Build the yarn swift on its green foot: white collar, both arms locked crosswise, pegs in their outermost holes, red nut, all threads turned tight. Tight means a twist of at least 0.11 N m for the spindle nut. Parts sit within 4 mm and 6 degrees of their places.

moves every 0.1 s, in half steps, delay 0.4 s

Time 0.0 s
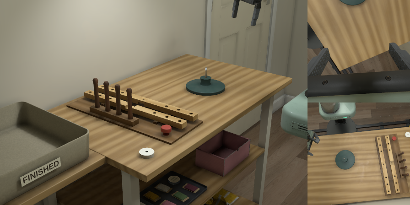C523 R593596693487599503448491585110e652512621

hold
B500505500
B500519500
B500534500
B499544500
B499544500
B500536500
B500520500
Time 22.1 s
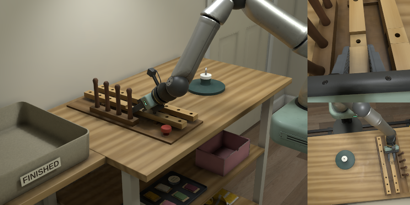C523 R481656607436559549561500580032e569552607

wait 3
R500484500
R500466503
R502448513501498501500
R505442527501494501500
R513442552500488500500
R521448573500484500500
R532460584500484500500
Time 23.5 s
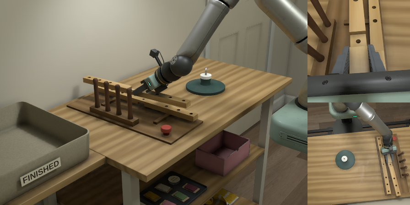C523 R484640620431559542552500585032e584537616

R567482568500478500500
R570484565500478500500
R574486564500478500500
R579486560501478501500
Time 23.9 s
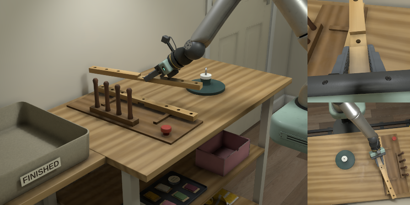C523 R498634639425559529536500593032e600530627

R580490553500478503500
R583492550499476501500
R586492550500476500500
R588494547501478501500
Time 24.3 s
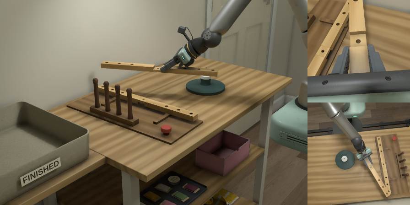C523 R512631652421559517521500598032e621529643

R590496543500480503500
R594500541499482501500
R592504537499484501500
R581512529500486503500
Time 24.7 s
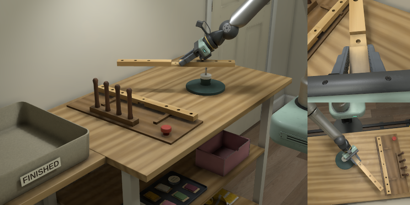C523 R532630663420559501501499600032e651538659

R567520523500488503500
R543524514500492500500
R521524507500496500500e524536510
R507516501
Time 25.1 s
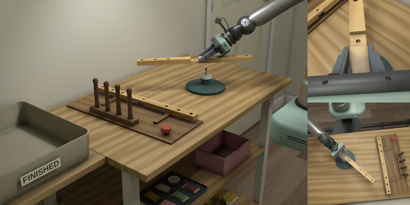C523 R550630671420559492490500599032e680556666

hold
hold
hold
hold
